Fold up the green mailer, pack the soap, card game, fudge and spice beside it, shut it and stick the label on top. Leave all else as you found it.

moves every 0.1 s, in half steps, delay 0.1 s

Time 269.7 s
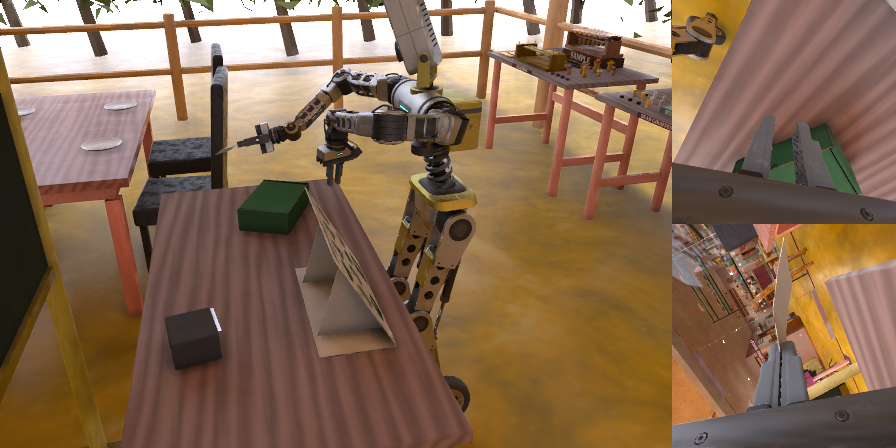C526 R404679797402520496520596479000e512629831 L491676683493599512414500450019e520608613

B519499443
R500498498 B516499453
R498500498 B512500463
B508500475
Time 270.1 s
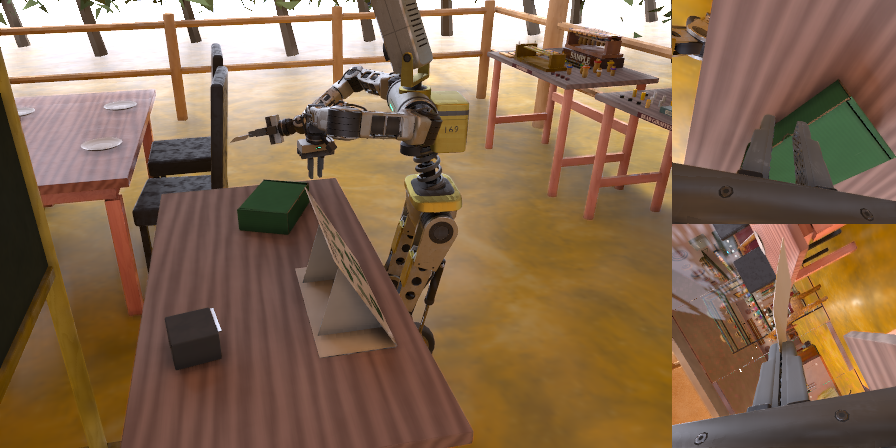C526 R410679822403520510517596476000e521629838 L480676696495599513407500463019e501608620

R500498498 L502498498 B505500487
R498500496 L502498496
L500500498
hold
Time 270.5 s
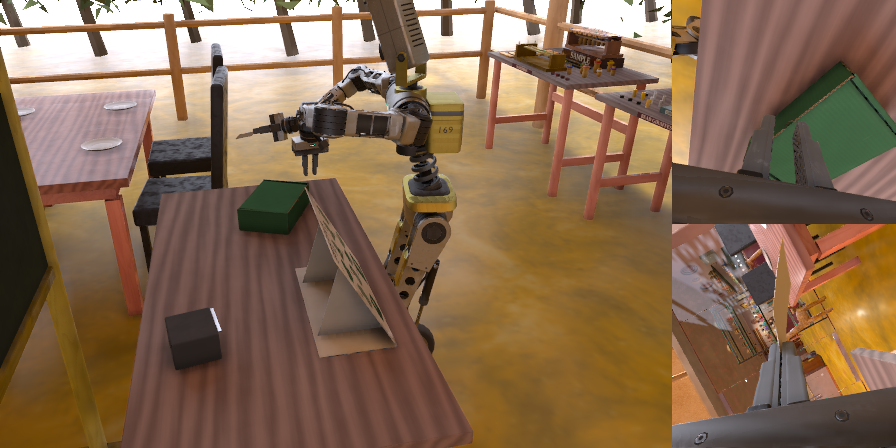C526 R413679829403520515516596475000e524629840 L476676700496599513405500468019e494608623

hold
R500500500500498500500 L500500500
hold
hold
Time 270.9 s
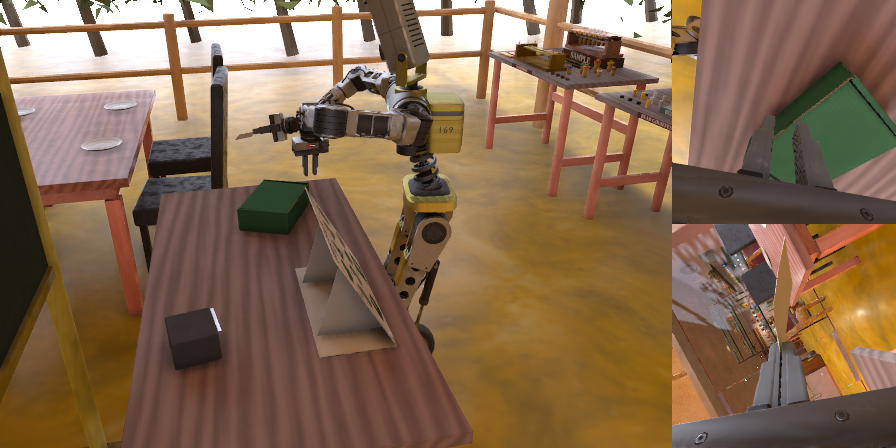C526 R413679829403520515516596476000e524629840 L476676700496599513405500468019e494608623

hold
R510500473500494500500 L492500507500504500500
R520502443500488500500 L483500513498506500500
R529502418500482500500 L475500518496510500500
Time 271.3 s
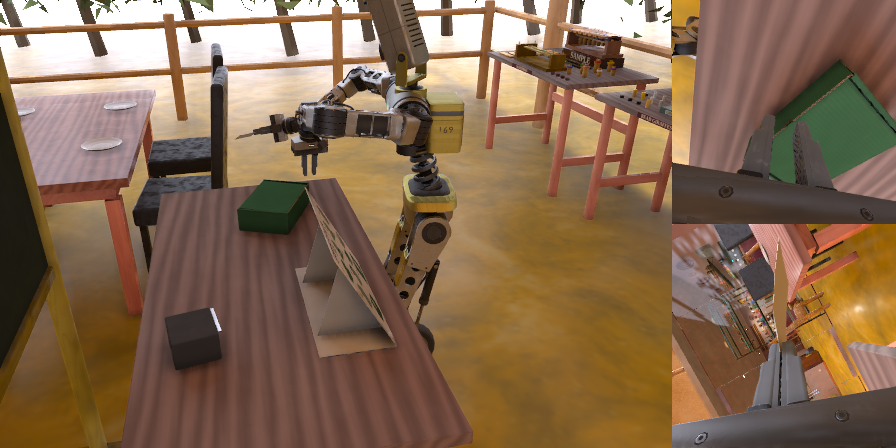C526 R414679825403520511517596476000e524630840 L475676700496599513405500469019e494609623

R534502404500478500500 L467502522496512500500
R537500395500476500500e500498500 L462502529496516500500
R539502393500476500500e496498498 L458500531496518502500
R539502393500476500500e492500497 L456500531496518502500
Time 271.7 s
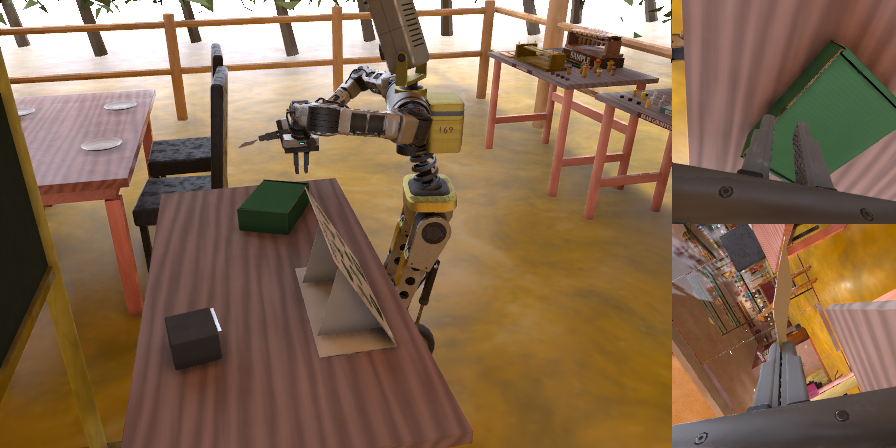C526 R422680804402520496521596479000e526630841 L468676706497599511402499479019e490609630

R539502391500476500500e488502495 L456502531496518500500
R539500393500476500500e483506491 L454500533496518500500
R539504393498476500500e479508489 L454500533494516502500
R539502393498476502500e473508486 L454500533494516502500
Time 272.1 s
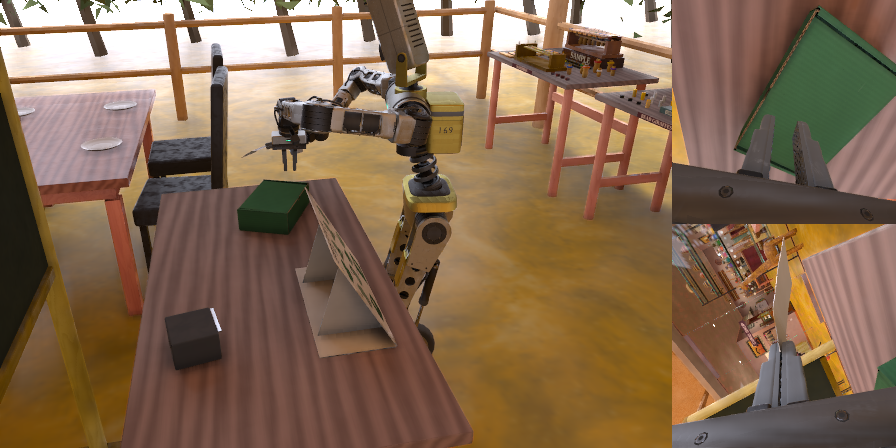C526 R431680780404520478524596483000e523630840 L458677712498600508400499493019e486611641

R541504393500476500500e469508482 L456502531496518502500
R541502395500476500500e465506478 L454500531496518502500
R541500393500476500500e460506475 L454500531496518502500
R541502395500476500500e458508471 L454502533496518500500
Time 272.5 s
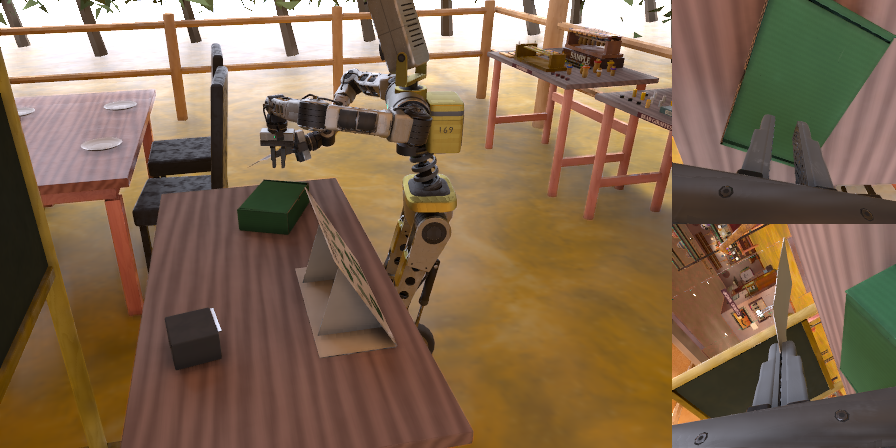C526 R441681757410520462526596487000e516632835 L448677719498600504400498506019e483612652

R541502395500476500500e456510465 L456502533496516500500
R541504395500474500500e455512461 L460508529496516502500
R538506401500476500500e457518457 L465516522496514502500
R530524432500484500500e470526464 L479526513496508502500
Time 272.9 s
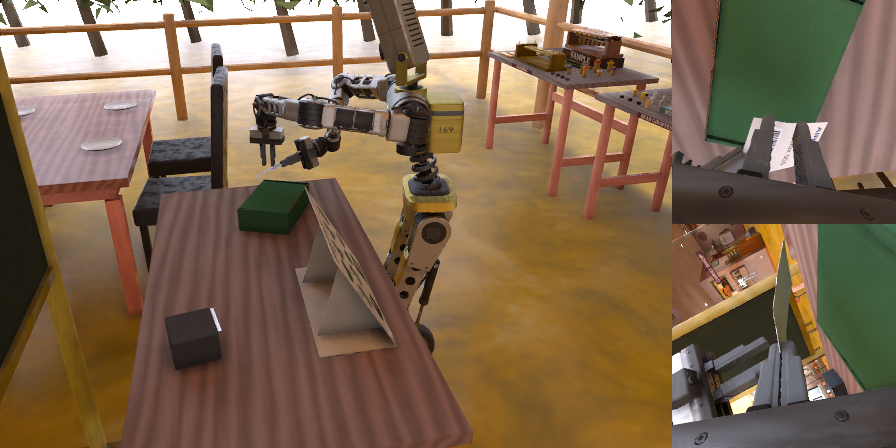C526 R451681732420520444528596493000e504635825 L438679726498600501402498520019e481617668

R520544465500492500500e482534471 L490532507
R511552485 L498542502
R508552493 L500550500
R508548499 L500552500
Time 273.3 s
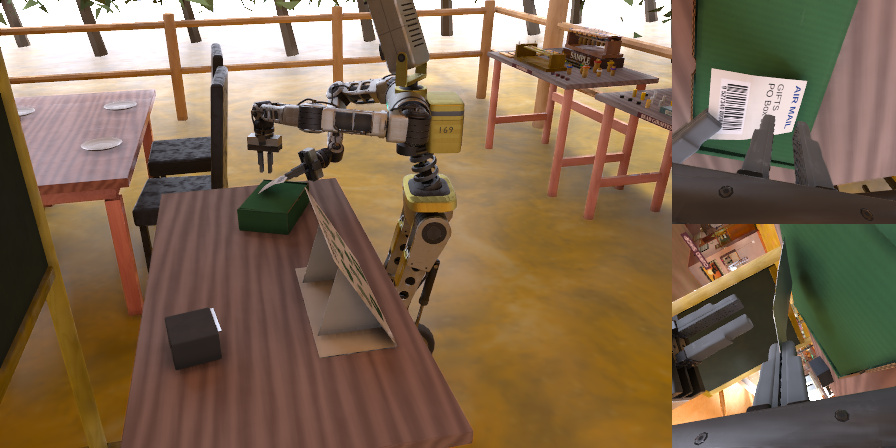C526 R454692727422520441528596494000e502643820 L437688727497600500402498521019e481622670

R510546499 L500550500
R512538499e499522488 L500548500
R510528497 L500544500
R506514498 L500540500
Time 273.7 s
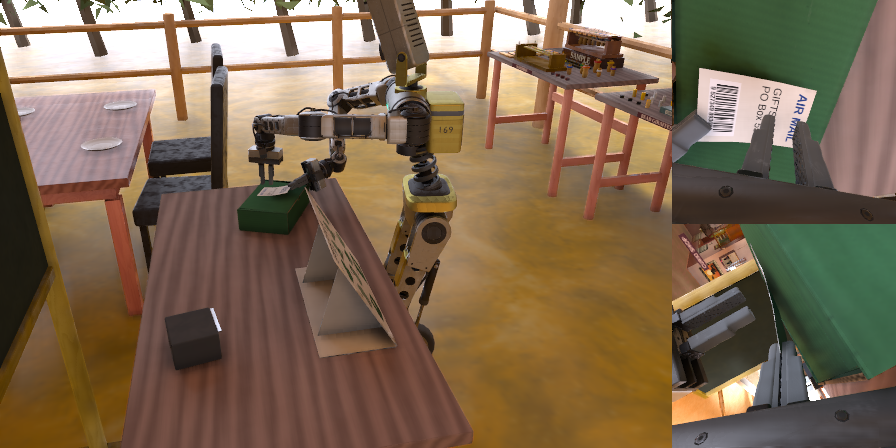C526 R456700726422519441528596494000e502648818 L437698727497600500402497521019e481628672

L500534500
L500520500
hold
hold
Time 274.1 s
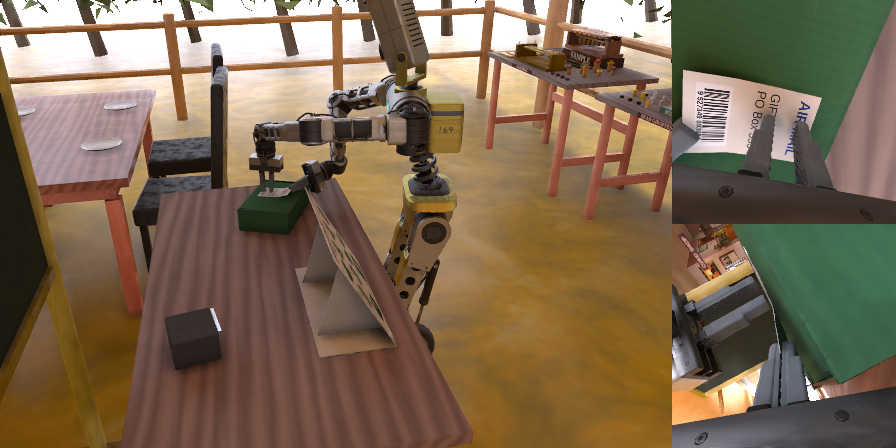C526 R456701726422520441528596494000e502649818 L437703727497600500402497521019e481630672

hold
L498510500500500494500
L500520500499500492500
L502518500500500504500e500500496
R502498500500500500512 L502514500503500514500
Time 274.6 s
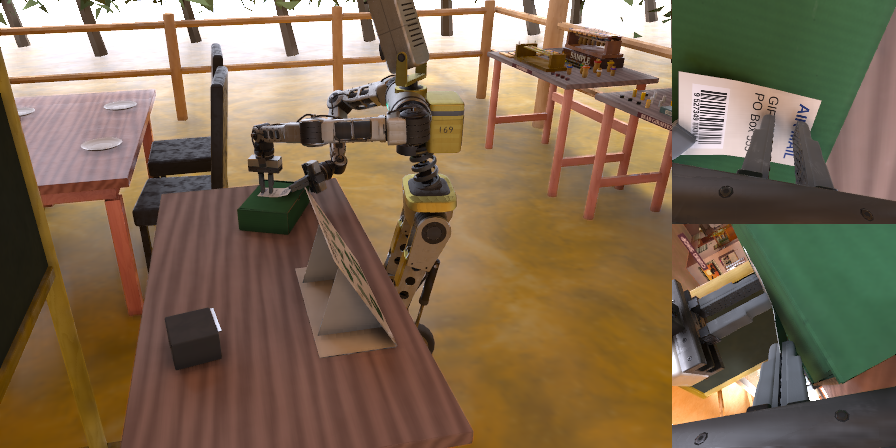C526 R456701726422520441529596494000e502649818 L436704727500600500402500521019e482632674

R502496500 L502512500502500506500
R504494502 L502512500500500496500
R517488517 L502504500
R538484530e535498538 L504494500500500498500
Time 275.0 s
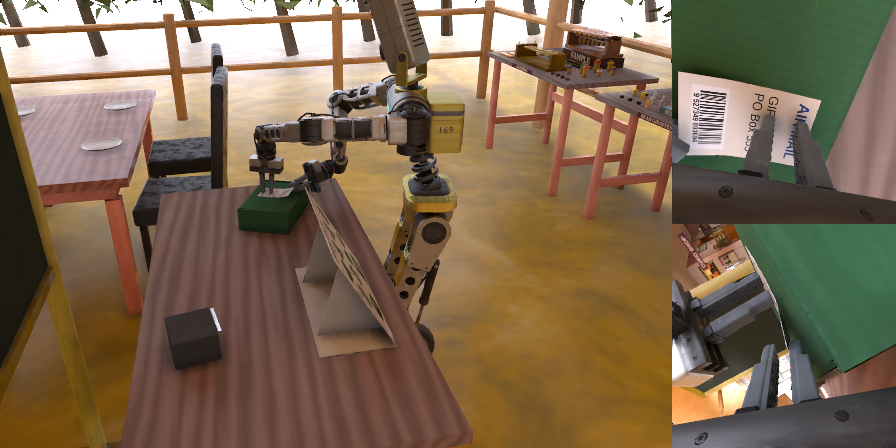C526 R457700726422520441529596494012e503648818 L436704727496600501402496521019e482631672

R555474541e556498556 L520478497
R561464544 L536464494
R557460540e564486554 L551474489
R546462533e561486546 L557496486
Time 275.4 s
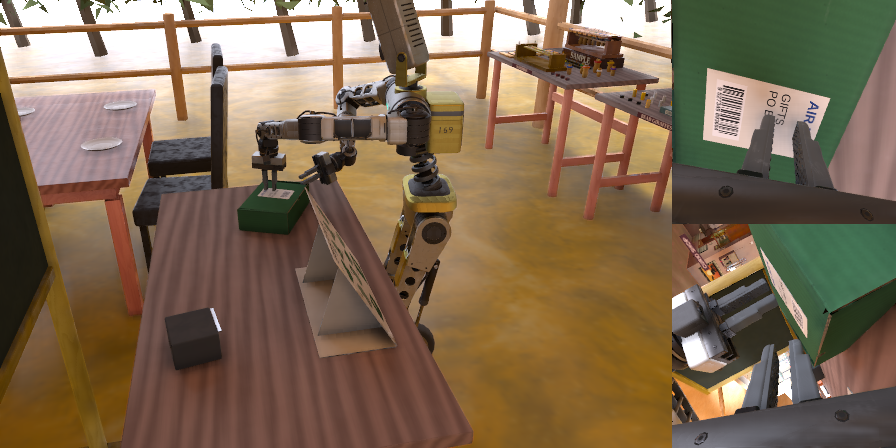C526 R468694735422520441529596494012e513647829 L440700726497600501402497521019e481627668

R534470526 L545518489
R523480519 L528532492500500498500
R513490509 L512534497500500494500
L504526500497500492500
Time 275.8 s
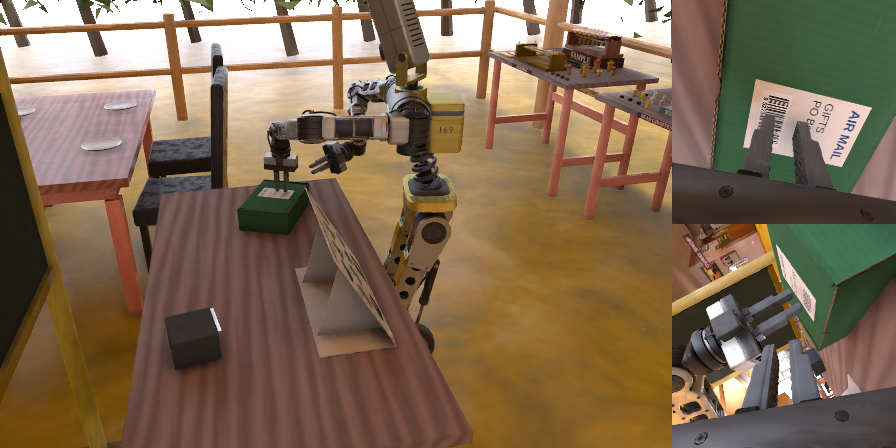C526 R476688741422520441529596494012e523644837 L450703724497600501402497521019e481626661

L502514502500500498500
R498502500498500500540 L502512500502502506500
R498502500498500500540 L500512500503502508500e500490494
R498502500500500500539 L500508500503500508500e500488494
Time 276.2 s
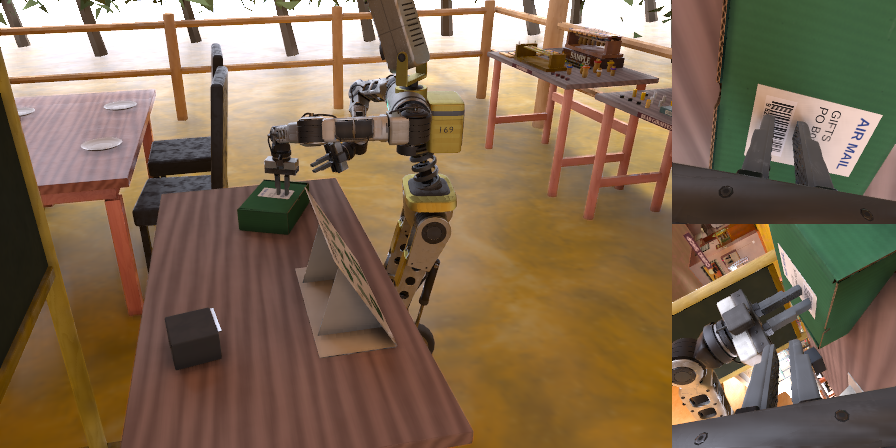C526 R476687741422519441528596493036e524644837 L450705724496600501402496521019e481626661

L500492500502496504500
L502470498504492500540
L503442484508486497540
L506428466510482495540
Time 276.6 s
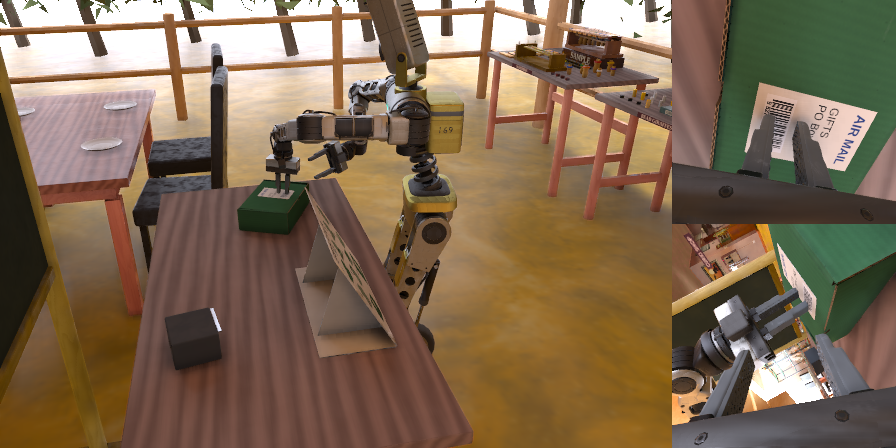C526 R476687741422519441528596494060e524644837 L450702724494600503402494518025e481624660

L506430445510482493524
R500500500 L510440435510482493500
L510448437510484493500e521470426
L508456445508486493500
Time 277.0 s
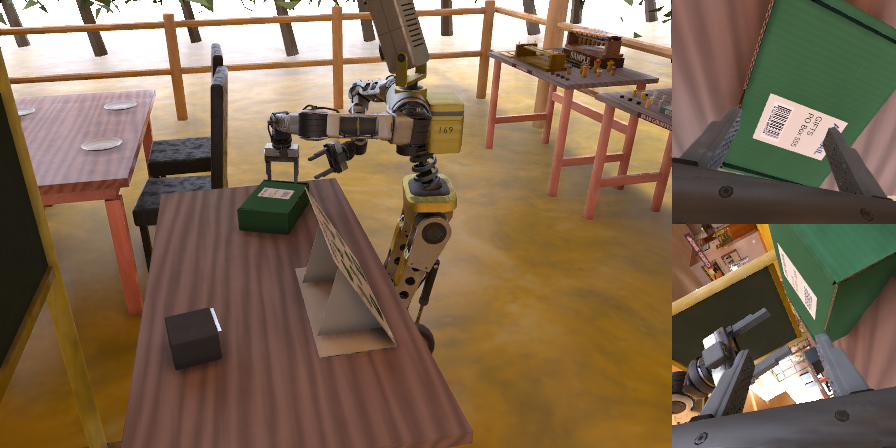C526 R476687741422519441528596494060e524644838 L452687713497600509400496505080e483617644

L505466458504490496500
L504476472504492498500
L503488486502496498500
hold
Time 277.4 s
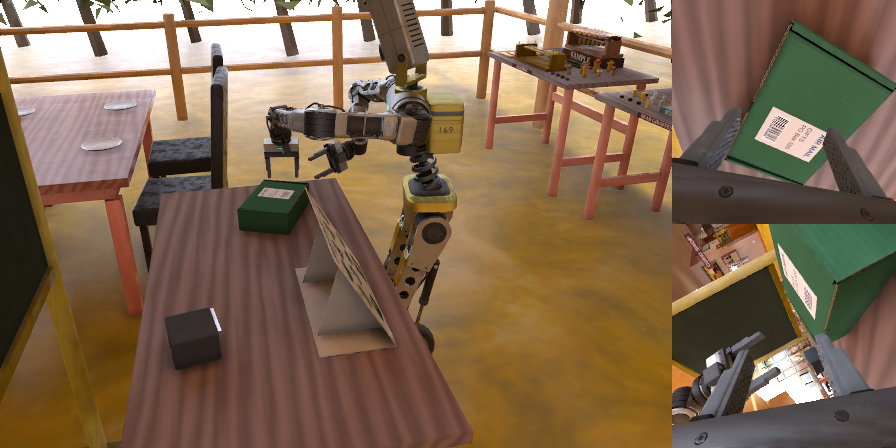C526 R476687741422519441528596494060e524644838 L454679703499599514400500495080e488613633

hold
hold
hold
hold
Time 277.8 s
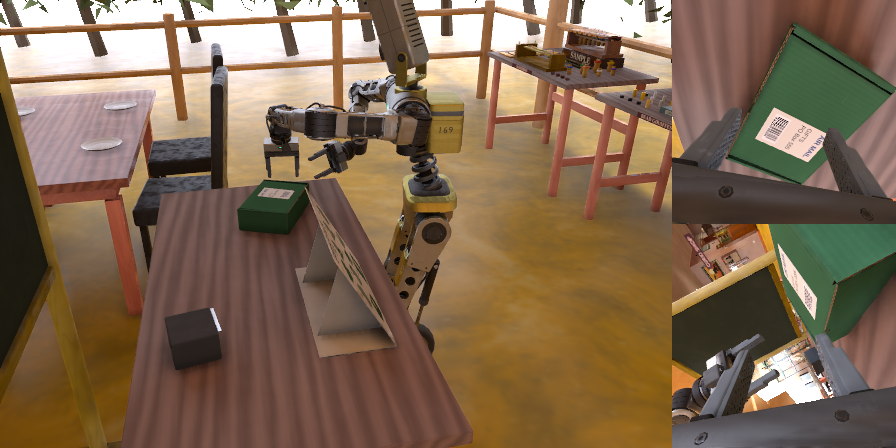C526 R476687741422519441528596494060e524644838 L454679703499599514400500495080e488613633

hold
hold
hold
hold
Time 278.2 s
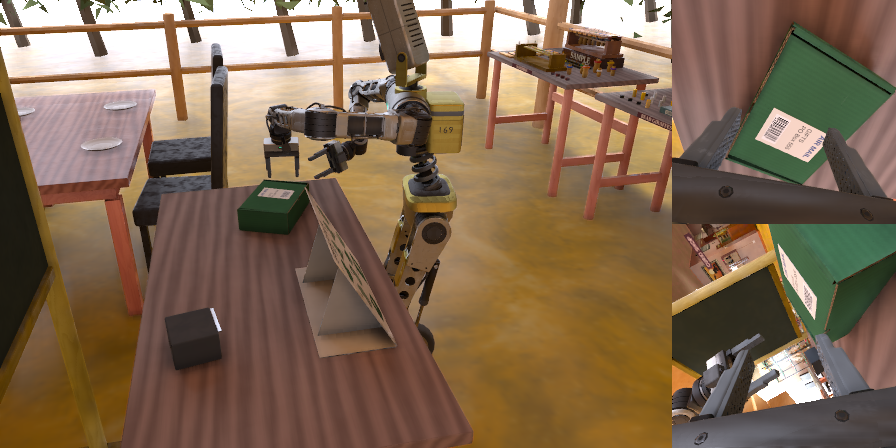C526 R476687741422519441528596494060e524644838 L454679703499599514400500495080e488613633

hold
hold
hold
hold
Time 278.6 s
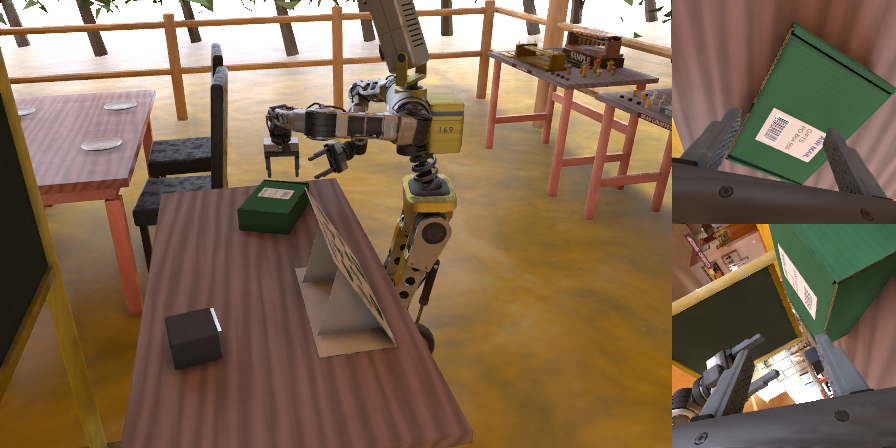C526 R476687741422519441528596494060e524644838 L454679703500599514400500495080e488613633

done
